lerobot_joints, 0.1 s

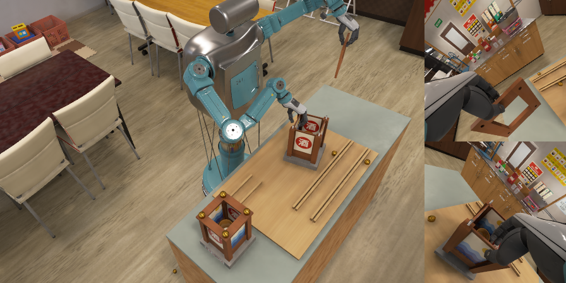R joints 59 15 -66 116 27 -100 62, 432 3 1030, 0 0 -100, 97 26 0, 22, tips 15 28 124, 21 65 125, 4 65 125. L joints 121 73 -83 115 81 -94 51, 441 360 1270, 0 0 -100, -98 -20 0, 4, tips 16 -36 124, 21 -55 126, 4 -54 125. Torso joints 379. Base. Camera 971 -1005 2101, -52 45 -73, 73 68 -10
{"right_j1.pos": 59.3, "right_j2.pos": 15.3, "right_j3.pos": -65.6, "right_j4.pos": 116.3, "right_j5.pos": 27.3, "right_j6.pos": -100.1, "right_j7.pos": 61.5, "right_grip.pos": 23, "right_thumb_x.pos": 15.2, "right_thumb_y.pos": 28.0, "right_thumb_z.pos": 124.1, "right_index_x.pos": 20.8, "right_index_y.pos": 65.3, "right_index_z.pos": 125.4, "right_middle_x.pos": 3.9, "right_middle_y.pos": 65.3, "right_middle_z.pos": 125.0, "left_j1.pos": 121.0, "left_j2.pos": 72.5, "left_j3.pos": -82.7, "left_j4.pos": 114.8, "left_j5.pos": 81.5, "left_j6.pos": -93.9, "left_j7.pos": 51.4, "left_grip.pos": 4, "left_thumb_x.pos": 15.9, "left_thumb_y.pos": -35.8, "left_thumb_z.pos": 124.2, "left_index_x.pos": 20.9, "left_index_y.pos": -55.3, "left_index_z.pos": 125.6, "left_middle_x.pos": 3.7, "left_middle_y.pos": -54.3, "left_middle_z.pos": 125.0, "t1.pos": 379.3, "forward.pos": 0.0, "left.pos": 0.0, "turn_left.pos": 0.0}

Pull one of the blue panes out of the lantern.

{"right_j1.pos": 58.0, "right_j2.pos": 15.8, "right_j3.pos": -66.6, "right_j4.pos": 116.0, "right_j5.pos": 26.0, "right_j6.pos": -98.6, "right_j7.pos": 61.6, "right_grip.pos": 23, "right_thumb_x.pos": 15.4, "right_thumb_y.pos": 27.8, "right_thumb_z.pos": 124.2, "right_index_x.pos": 20.8, "right_index_y.pos": 65.5, "right_index_z.pos": 125.5, "right_middle_x.pos": 3.9, "right_middle_y.pos": 65.7, "right_middle_z.pos": 124.8, "left_j1.pos": 121.0, "left_j2.pos": 72.5, "left_j3.pos": -82.7, "left_j4.pos": 114.8, "left_j5.pos": 81.5, "left_j6.pos": -93.9, "left_j7.pos": 51.4, "left_grip.pos": 0, "left_thumb_x.pos": 19.9, "left_thumb_y.pos": -61.8, "left_thumb_z.pos": 113.2, "left_index_x.pos": 19.9, "left_index_y.pos": -37.3, "left_index_z.pos": 117.6, "left_middle_x.pos": 4.4, "left_middle_y.pos": -46.2, "left_middle_z.pos": 121.2, "t1.pos": 379.3, "forward.pos": 0.0, "left.pos": 0.0, "turn_left.pos": 0.0}
